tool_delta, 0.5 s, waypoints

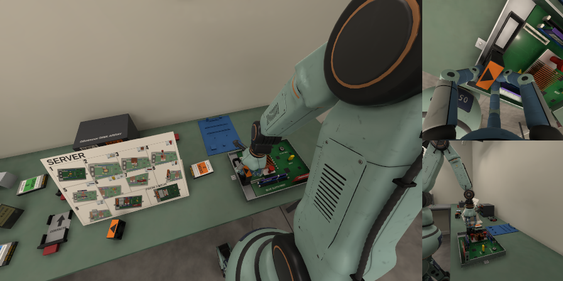R 159 614 309, -3 100 -1, 96 3 27, 15, tips 0 -25 146, 5 10 141, -5 10 142. Base. Camera 695, 0 79 61, 100 0 0

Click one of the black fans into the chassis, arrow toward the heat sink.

R500500506500500500496t500531483i480482480m523481477 B500500500
